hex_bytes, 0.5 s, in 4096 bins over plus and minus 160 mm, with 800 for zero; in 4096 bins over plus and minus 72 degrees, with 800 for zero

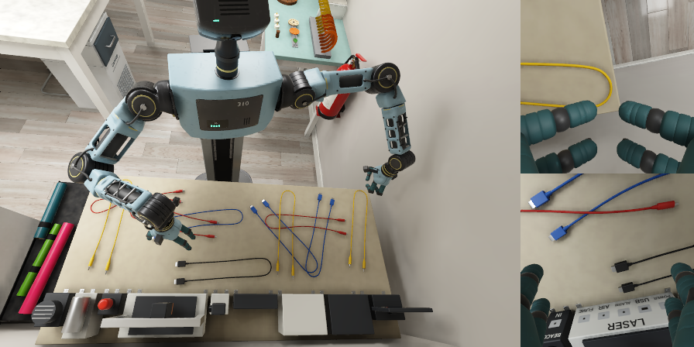R -189 819 171, -2 100 -9, 98 0 -22, 112, tips 19 -66 131, 19 66 131, -19 66 131, -19 -66 131. L 615 903 444, 0 100 0, 21 0 98, 15, tips 19 16 109, 19 -16 109, -19 -16 109, -19 16 109. Base. Camera 984, 11 88 46, 99 -13 0

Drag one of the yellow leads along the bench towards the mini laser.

7FE7FC8018008008000008008008008008008008008008008008008008EE831A4A7F7924800E4F8007E27EE8008307E98008307E98007D07E9800800800
